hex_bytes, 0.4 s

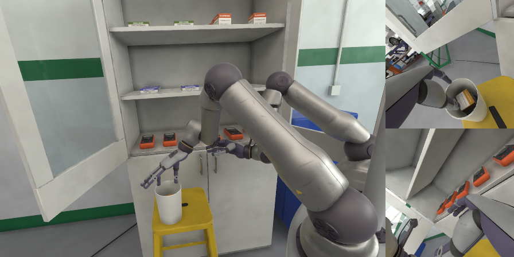R 71 337 782, -98 8 -16, -16 1 99, 90, tips 17 -2 137, 27 104 138, 6 105 138, -17 105 134. L -112 426 669, 0 100 1, 94 0 33, 89, tips 21 -33 141, 28 -106 138, 6 -171 110, -22 -160 106. Camera 1264, -2 28 96, 100 5 0

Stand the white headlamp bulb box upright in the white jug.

80080080080080080024B80080080080080080080080080080080080080098B4E480080080029F8008008007FE7EA7FE80080F817800800800
